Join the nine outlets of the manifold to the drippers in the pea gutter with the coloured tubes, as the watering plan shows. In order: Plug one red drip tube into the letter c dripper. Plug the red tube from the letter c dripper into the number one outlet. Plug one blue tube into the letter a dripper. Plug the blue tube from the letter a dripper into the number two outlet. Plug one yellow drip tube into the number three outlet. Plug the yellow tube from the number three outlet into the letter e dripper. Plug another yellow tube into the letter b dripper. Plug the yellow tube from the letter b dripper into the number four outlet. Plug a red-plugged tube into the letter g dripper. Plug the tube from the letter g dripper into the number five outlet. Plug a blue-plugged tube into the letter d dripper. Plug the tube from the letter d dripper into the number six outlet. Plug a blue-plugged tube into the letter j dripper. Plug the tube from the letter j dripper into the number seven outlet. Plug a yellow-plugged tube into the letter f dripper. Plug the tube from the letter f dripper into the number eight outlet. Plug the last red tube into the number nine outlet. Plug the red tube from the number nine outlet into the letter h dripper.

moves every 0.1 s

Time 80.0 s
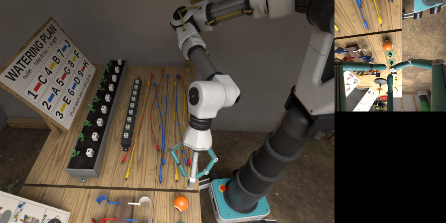C549 R516659312490590457575478437023t500482668i516509667m484509667e518587433

R510527574528523487500
R511519566526520490500
R511513557522516492500e503497508
R510508547519513494500
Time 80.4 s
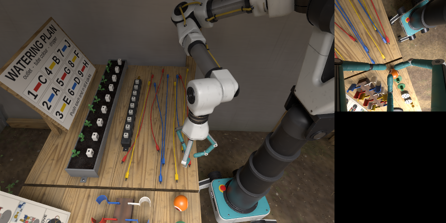C549 R519668336496599485555490417023t500482668i516509667m484509667e519585437

R510505536515510495500
R508502526511507497500
R505501515507504498500
hold
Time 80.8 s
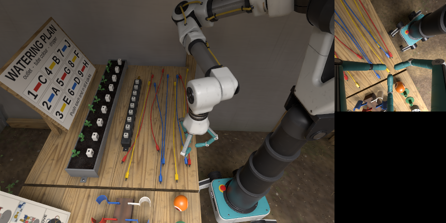C549 R522669347499600498547499412023t500482668i516509667m484509667e520585438

R501499502
R501499500
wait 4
R501499498
hold
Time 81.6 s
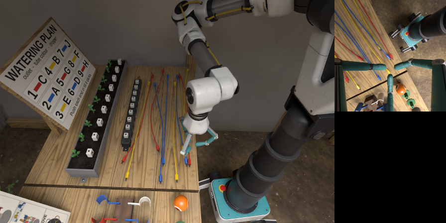C549 R522669348500600500547500412023t500482668i516509667m484509667e519585438

hold
hold
R502509493t500498499i501501500m499501500
R501521487500501500500t500496499i503502500m497502500
R502535481t500497500
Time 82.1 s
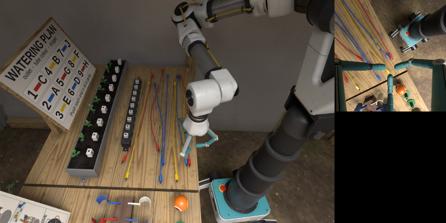C549 R522671347500600500547500412024t500481667i516509667m484509667e519586436

R500544477500502500500
R501548478
R500547480
R501543483500501501500
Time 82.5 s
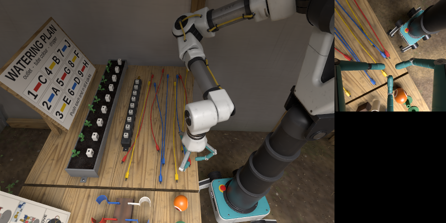C549 R522686340501600500545500411030t500479668i519511667m481511667e520594429

R501536487
R501524491
hold
hold
